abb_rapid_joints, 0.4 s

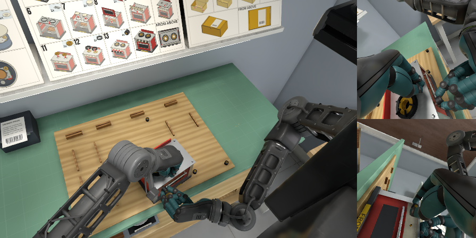R joints 48 28 -123 118 -68 -69 36, 311 64 108, 97 17 -17, -13 97 21, 3, tips 14 33 125, 16 58 125, 7 44 66, -11 42 58. L joints 39 47 -63 127 65 -59 -17, 349 31 143, 1 -5 -100, -11 99 -5, 0, tips 15 -40 124, 24 -49 125, 6 -49 125, -10 -41 61. Torso joints 540. Base. Camera 113 222 798, 48 -39 -79, -55 -83 9
T_ROB_R: MoveAbsJ [48.4,27.7,-123.4,117.7,-68.3,-68.6,35.5], vmax, fine, tool0;
T_ROB_R: g_MoveTo 2.8;
T_ROB_R: Set_thumb [13.6,32.9,124.7];
T_ROB_R: Set_index [16.2,57.5,125.4];
T_ROB_R: Set_middle [6.7,44.0,66.4];
T_ROB_R: Set_ring [-10.5,42.1,58.5];
T_ROB_L: MoveAbsJ [38.6,46.7,-63.4,126.7,65.5,-59.2,-16.9], vmax, fine, tool0;
T_ROB_L: g_MoveTo 0.0;
T_ROB_L: Set_thumb [15.0,-40.4,124.4];
T_ROB_L: Set_index [23.8,-49.3,125.4];
T_ROB_L: Set_middle [6.1,-49.5,124.7];
T_ROB_L: Set_ring [-9.8,-41.2,60.6];
Set_torso [539.7];
Set_base [0.0,0.0,0.0];

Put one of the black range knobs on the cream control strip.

T_ROB_R: MoveAbsJ [48.5,28.0,-123.5,117.8,-68.5,-68.5,35.6], vmax, fine, tool0;
T_ROB_R: g_MoveTo 0.0;
T_ROB_R: Set_thumb [15.2,40.3,123.3];
T_ROB_R: Set_index [16.9,51.4,124.3];
T_ROB_R: Set_middle [6.6,43.8,67.0];
T_ROB_R: Set_ring [-10.6,42.1,58.4];
T_ROB_L: MoveAbsJ [37.7,46.5,-64.1,125.8,64.7,-58.0,-17.6], vmax, fine, tool0;
T_ROB_L: Set_thumb [15.3,-47.5,122.3];
T_ROB_L: Set_index [22.8,-46.3,124.4];
T_ROB_L: Set_middle [6.1,-46.5,123.7];
T_ROB_L: Set_ring [-9.8,-41.7,59.1];
Set_base [0.0,0.1,0.0];
